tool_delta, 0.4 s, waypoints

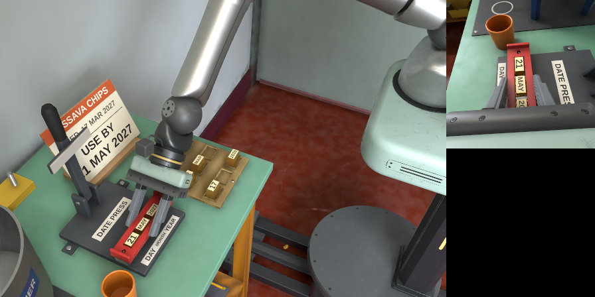R -149 729 493, -33 64 -69, -90 0 43, 40. Camera 767, 0 72 69, 100 0 0

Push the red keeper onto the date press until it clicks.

R499500501500500500512
